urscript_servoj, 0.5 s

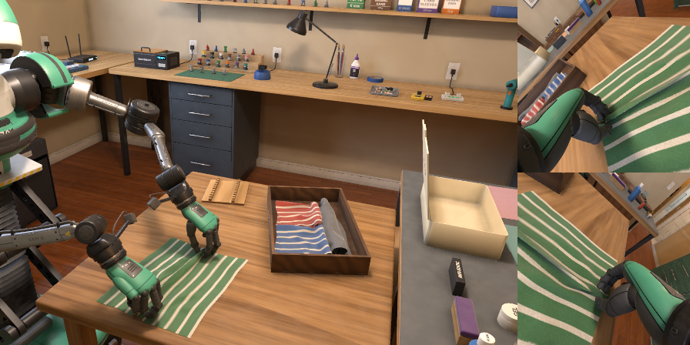R joints 50 15 -41 74 17 -66 32, 648 -95 755, 0 0 -100, 100 6 0, 13, tips 16 33 124, 23 61 125, 6 61 125, -9 41 62, -22 39 56. L joints 74 35 -83 78 41 -53 57, 646 152 755, 1 -1 -100, -100 -1 -1, 13, tips 15 -33 124, 23 -60 125, 6 -62 125, -10 -41 62, -21 -40 56. Torso joints 214. Base. Camera 1146 -629 1425, -36 83 -42, 91 42 4
servoj([0.8640, 0.2623, -0.7073, 1.2896, 0.2906, -1.1493, 0.5521]) # right
rq_move(221) # right
set_thumb([0.016, 0.033, 0.124]) # right
set_index([0.023, 0.061, 0.125]) # right
set_middle([0.006, 0.061, 0.125]) # right
set_ring([-0.009, 0.041, 0.062]) # right
set_little([-0.022, 0.039, 0.056]) # right
servoj([1.2934, 0.6170, -1.4504, 1.3580, 0.7109, -0.9273, 0.9956]) # left
rq_move(220) # left
set_thumb([0.015, -0.033, 0.124]) # left
set_index([0.023, -0.060, 0.125]) # left
set_middle([0.006, -0.062, 0.125]) # left
set_ring([-0.010, -0.041, 0.062]) # left
set_little([-0.021, -0.040, 0.056]) # left
set_torso([0.214])
set_base([0.000, 0.000, 0.0000])

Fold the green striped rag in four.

servoj([0.8641, 0.2606, -0.7085, 1.2809, 0.2913, -1.1473, 0.5506]) # right
rq_move(175) # right
set_thumb([0.015, 0.021, 0.125]) # right
set_index([0.024, 0.072, 0.126]) # right
set_middle([0.006, 0.072, 0.126]) # right
set_ring([-0.010, 0.041, 0.064]) # right
set_little([-0.021, 0.039, 0.059]) # right
servoj([1.2918, 0.6146, -1.4524, 1.3518, 0.7130, -0.9264, 0.9926]) # left
rq_move(174) # left
set_thumb([0.015, -0.021, 0.125]) # left
set_index([0.024, -0.071, 0.126]) # left
set_middle([0.006, -0.072, 0.126]) # left
set_ring([-0.010, -0.040, 0.064]) # left
set_little([-0.021, -0.039, 0.058]) # left
